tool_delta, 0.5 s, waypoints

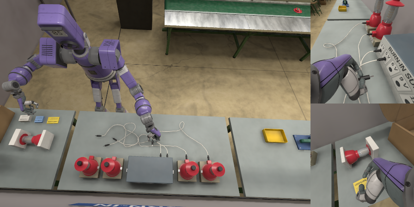R -837 1082 517, 70 72 0, -49 48 -72, 11, tips 17 28 106, 17 66 108, 6 43 74, -10 40 66. L 14 1180 311, -30 80 -52, -93 -37 -5, 1, tips 18 -34 106, 18 -56 108, 7 -45 65, -11 -42 58. Base. Camera 1254, 3 88 48, 100 -3 0

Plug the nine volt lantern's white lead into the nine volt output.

R501499501500500500501t500500500i500500500m500500500r500500500 L500499500500500500499t500497498i501505498m500500500r500500500 B500471500
